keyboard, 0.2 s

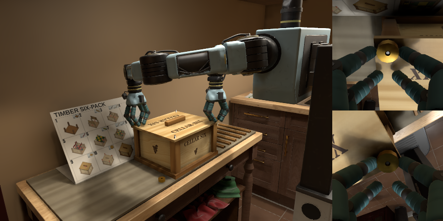R 213 336 1035, 2 100 -8, 96 0 27, 24, tips 18 -19 131, 19 20 130, -19 14 130, -19 -15 130. L -132 336 1014, 6 100 -6, 71 1 71, 26, tips 18 21 131, 19 -21 131, -19 -14 130, -19 14 130. Base. Camera 533, -1 27 96, 100 3 0

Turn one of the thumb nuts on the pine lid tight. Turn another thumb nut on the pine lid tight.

R> a2 e7 x9 thumb 0 7 -1 index 0 -9 -2 middle 0 -6 -3 ring 0 6 -3 L> a1 s1 e7 x18 thumb 0 -12 -4 index 0 20 -7 middle 0 15 -8 ring 0 -14 -8
